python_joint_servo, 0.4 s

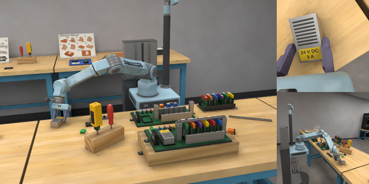R joints 44 67 -50 70 72 67 75, 409 -646 34, 49 -28 -82, -49 -87 1, 56. Torso joints 518. Base. Camera 1901 -507 686, -92 22 -33, 24 97 -2
arm.servo_j([0.761, 1.172, -0.880, 1.216, 1.253, 1.163, 1.316])
arm.gripper.move(0.056)
torso.move(0.518)
base.move(0.000, 0.000, 0.000)

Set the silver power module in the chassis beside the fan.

arm.servo_j([0.757, 1.172, -0.879, 1.222, 1.257, 1.158, 1.313])
arm.gripper.move(0.016)
